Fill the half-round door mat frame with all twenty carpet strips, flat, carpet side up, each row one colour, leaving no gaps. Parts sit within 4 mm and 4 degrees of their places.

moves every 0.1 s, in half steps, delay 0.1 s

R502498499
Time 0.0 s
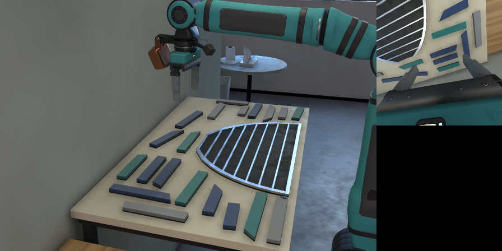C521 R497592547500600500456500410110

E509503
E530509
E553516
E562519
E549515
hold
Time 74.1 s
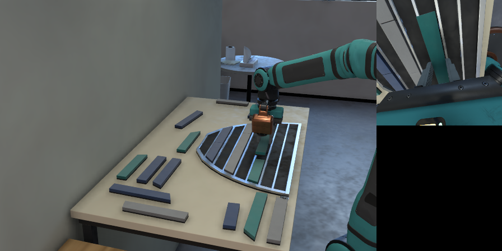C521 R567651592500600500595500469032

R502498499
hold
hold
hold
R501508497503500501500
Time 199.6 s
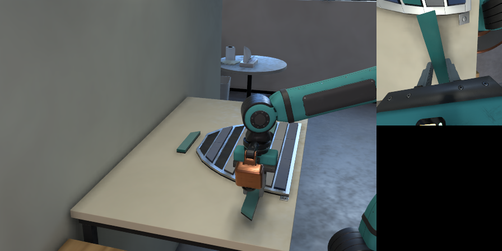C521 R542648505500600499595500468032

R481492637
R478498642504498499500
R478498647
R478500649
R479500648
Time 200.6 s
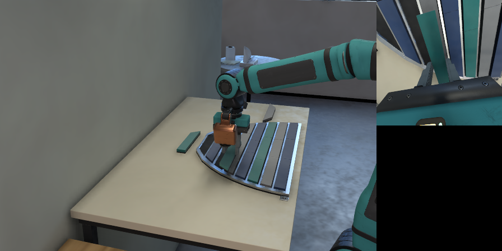C521 R533648568500600499595499469032

R491516575
R494510546
R497504522
hold
hold
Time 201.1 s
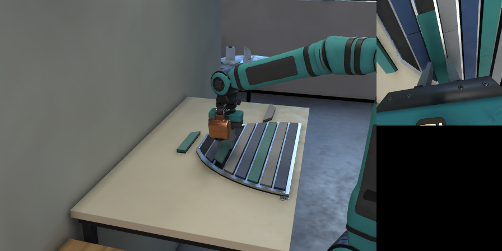C521 R531651582501600500595499469032

hold
hold
hold
hold
R502508499
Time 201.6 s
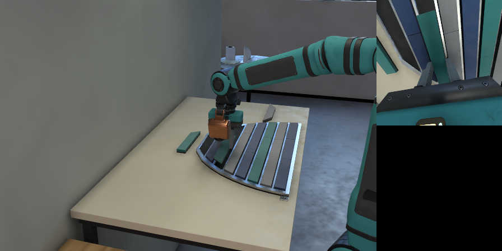C521 R531651582501600500595500469032

R502516499
R502520499
R501516497
R501514497
R501514497
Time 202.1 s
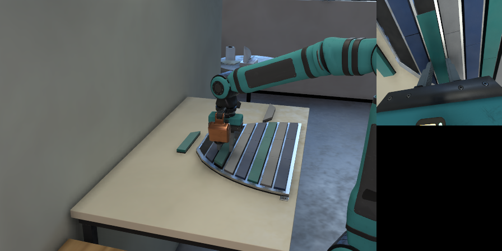C521 R531654582501600500595499469032

R500510500
hold
hold
R502500499500498500500
hold
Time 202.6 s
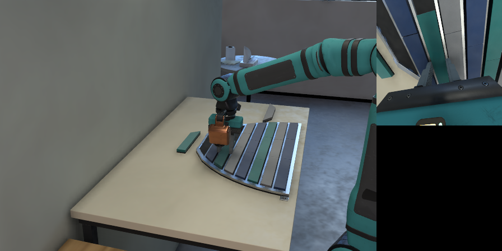C521 R531656582500600500595500469032

R502500499500500500500
hold
hold
R501500497500500500514
R501500497500500500507
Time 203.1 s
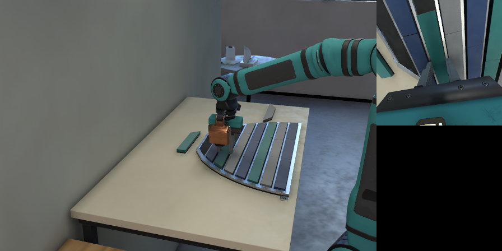C521 R531656582500600500595500469032

hold
hold
R500498500
R502486499
R500472500500500500507
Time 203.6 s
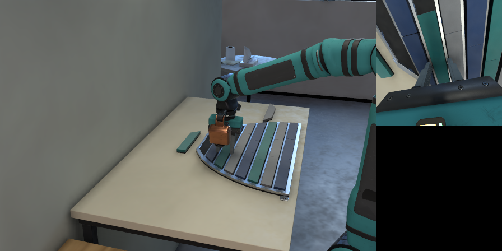C521 R531656582500600500595500470039

R490458509
R476454522
R451460545
R432470564500502500500
R417484577
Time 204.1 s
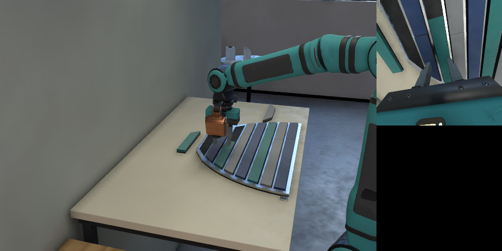C521 R525648587500600500595500470043

R413494583
R413508581
R416520578
R427530566
R444534552501502502500
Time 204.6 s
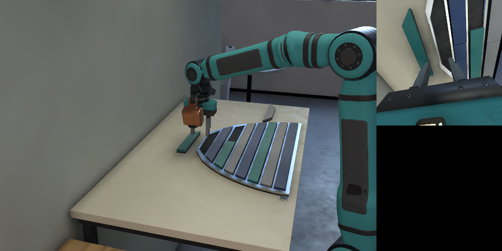C521 R506649605500600499595499469046

R463528533
R481520519
R492508507
hold
hold
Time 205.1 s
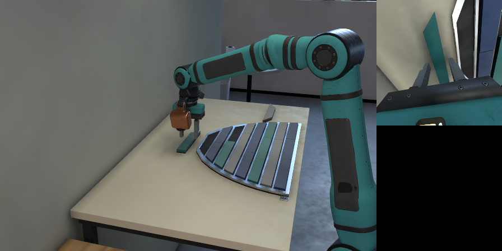C521 R499654612500600499595500468046

R499498498
hold
hold
hold
hold
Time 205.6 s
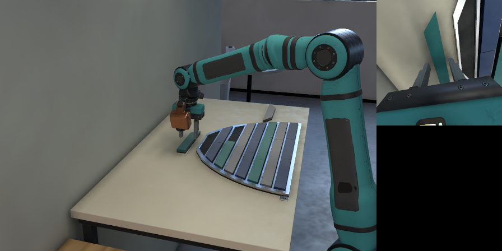C521 R499654612500600500595500468046

hold
R501496497
hold
hold
R501500497
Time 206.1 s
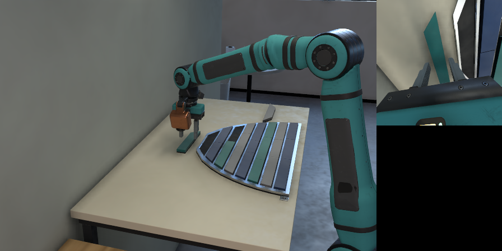C521 R499654612500600500595500468046

R501504497
R501508497
R501510497
R501510497
R501510497
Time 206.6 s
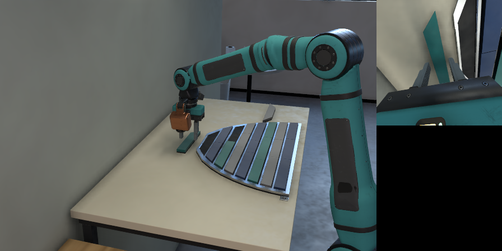C521 R499656612500600500595500468046

R501506497
R501504497
hold
R501500497502500499460
R501498497502500499460
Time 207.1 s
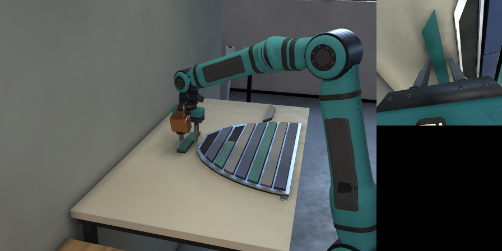C521 R499658612500600500595500468046

R501496497500500500460
R501496497500500500490
R500496500500500500490
R499498498500500500490
hold
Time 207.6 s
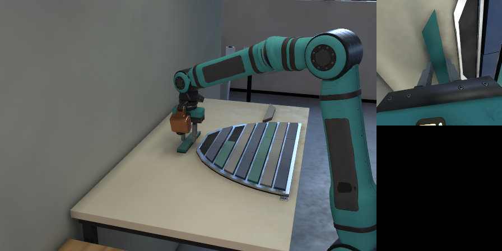C521 R499658612500600500595500468032

R501498497
hold
hold
hold
hold
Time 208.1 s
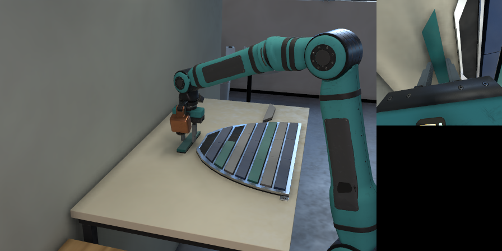C521 R499658612500600500595500468032

R501480497
R504462499
R518450504
R537450511
R571458522
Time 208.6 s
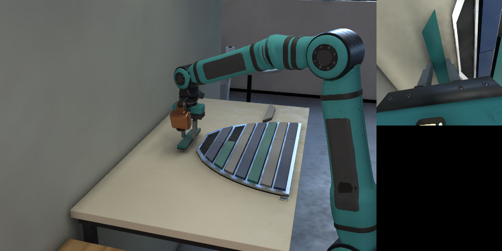C521 R501652612500600500595500468032

R601468531
R624480540502498499500
R631488544
R630500543
R625506541
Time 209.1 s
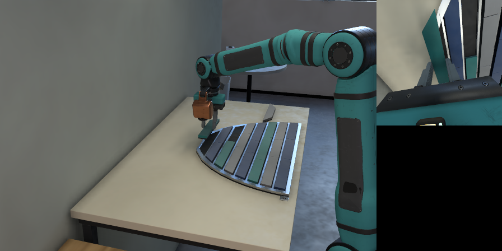C521 R524647620499600500595501469032

R608514534
R587514526
R558514517
R535508510
R516504503
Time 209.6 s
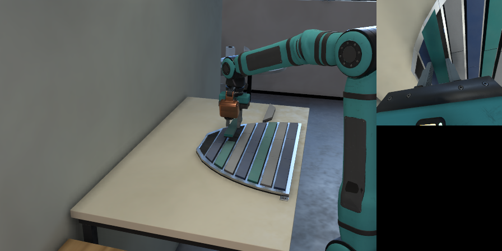C521 R544650627500600500595500469032

hold
hold
hold
hold
hold
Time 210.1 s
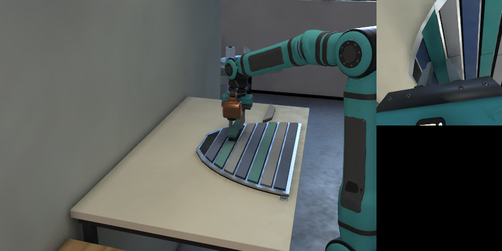C521 R545651627500600500595500469032

hold
R502506499
R502514499
R501516496
R499512492
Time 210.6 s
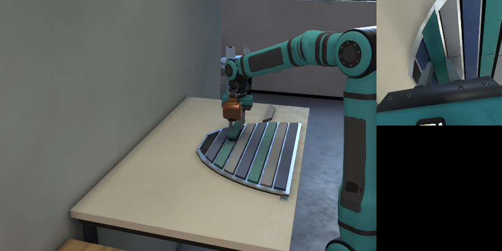C521 R546653628500600500595500469032

R499504490500498500500
R499502492
R500500494
R501502496
R501502497
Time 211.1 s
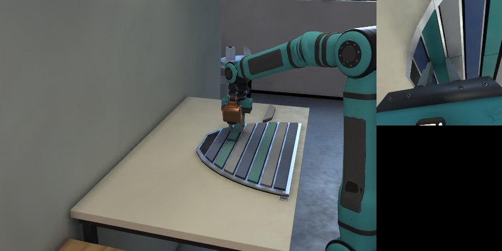C521 R545654626500600500595500469032

R501504497
R500506500
R500506500
R500504500
hold
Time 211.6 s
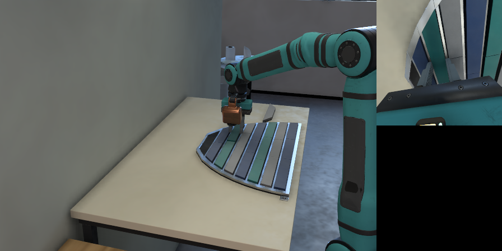C521 R545656627500600500595500469032

hold
hold
hold
hold
hold
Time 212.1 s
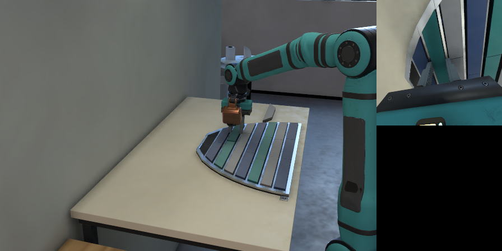C521 R545656627500600500595500469032

R501498497500500500514
R501498497500500500507
hold
hold
hold
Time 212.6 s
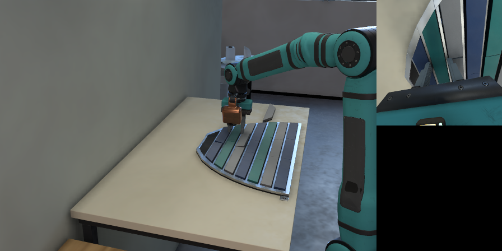C521 R545656626500600500595500469039

hold
R501492497
R501478497
R506462506500500500507
R517454520
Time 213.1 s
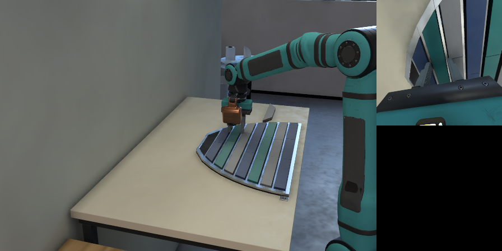C521 R545653627500600500595500469045

R536456545
R555466575
R574474600
R584484612
R587488615
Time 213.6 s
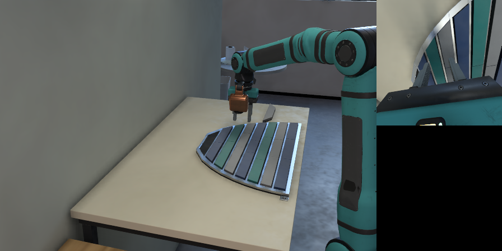C521 R556646641500600499595500469046

R587494615
R588498617
R588502617
R588508617
R585516614
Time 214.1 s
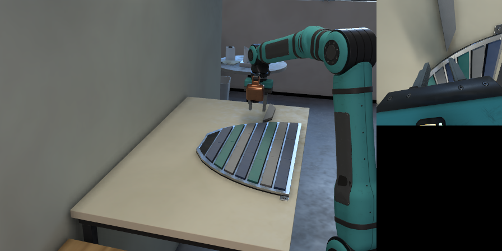C521 R575646668499600499595500469046

R577526602
R564534582
R546532559
R529524537
R514514518
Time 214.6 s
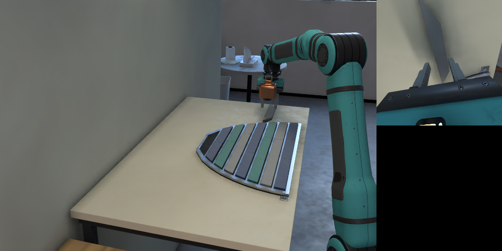C521 R590653687500600499595500470046

hold
hold
hold
hold
hold
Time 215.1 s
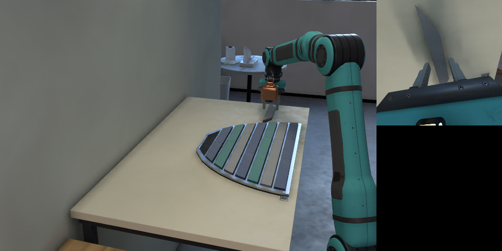C521 R591654689500600500595500469046

hold
hold
R501500497
R501504497
R499508498
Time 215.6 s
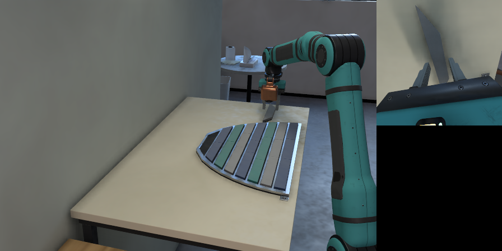C521 R591655689500600500595500469046

R499510498
R499510498
R501508497
R501506497
hold
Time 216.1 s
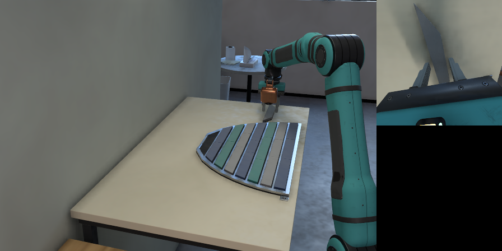C521 R591658689500600500595500469046

hold
hold
R501496497501502502460
R501496497501502502460
R501498497500500500460
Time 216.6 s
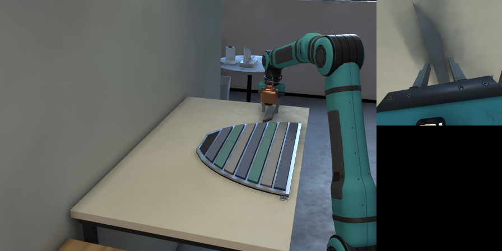C521 R591658689500600500595500469033

R501498497500500500490
R499498498500500500490
R501498497500500500490
hold
hold
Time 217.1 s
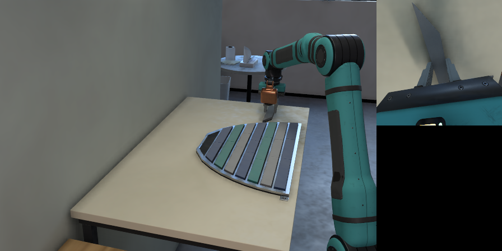C521 R591658689500600500595500469032

hold
hold
R501480497
R499462496500502500500
R489448485502514499500
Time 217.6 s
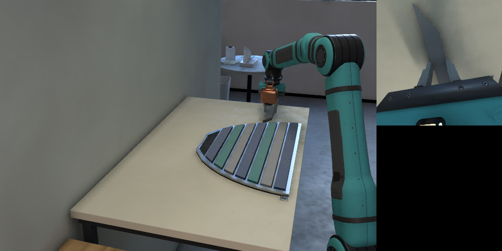C521 R591657689500600500595500469032

R475450470500530500500
R451458445500560500500
R431468423500584500500
R415478405500602500500
R411484399501610502500
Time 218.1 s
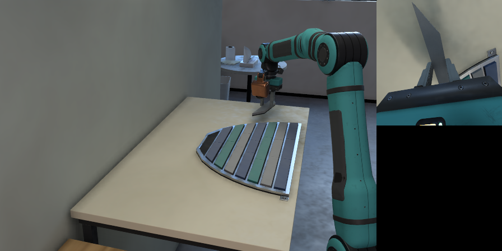C521 R581648679500600500575500434032

R410490398500612503500
R408494396501614503500
R410496398499612502500
R412498400500610502500
R412496402500608502500
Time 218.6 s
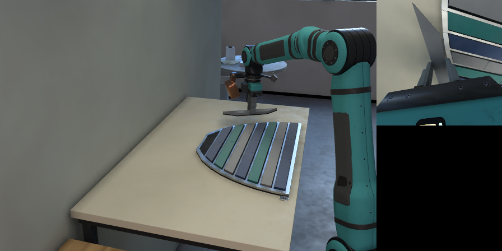C521 R561646657500600500498500400032

R414496402500608502500
R413496402501608502500
R412498402498608501500
R413498402498608501500
R413500403499608501500
